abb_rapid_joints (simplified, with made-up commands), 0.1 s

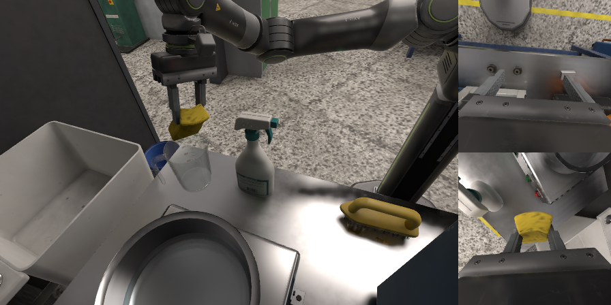R joints 44 78 66 -113 110 -77, 502 -655 292, 27 -3 -96, 84 -47 25, 43. L joints 13 146 130 -35 69 -155, 310 320 340, 0 0 -100, 0 100 0, 110. Torso joints 706. Camera 810 -385 575, -60 -37 -72, -41 90 -12
T_ROB_R: MoveAbsJ [44.3,77.9,65.6,-113.1,109.7,-76.7], v10, fine, tool0;
T_ROB_R: g_MoveTo 43.3;
T_ROB_L: MoveAbsJ [13.0,146.3,129.6,-34.9,69.2,-154.7], v10, fine, tool0;
T_ROB_L: g_MoveTo 110.0;
Set_torso [705.8];

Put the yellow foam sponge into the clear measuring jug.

T_ROB_R: MoveAbsJ [47.7,77.4,54.6,-116.3,110.5,-78.0], v500, fine, tool0;
T_ROB_R: g_MoveTo 41.3;
T_ROB_L: MoveAbsJ [12.9,146.3,129.6,-35.0,69.2,-154.8], v10, fine, tool0;
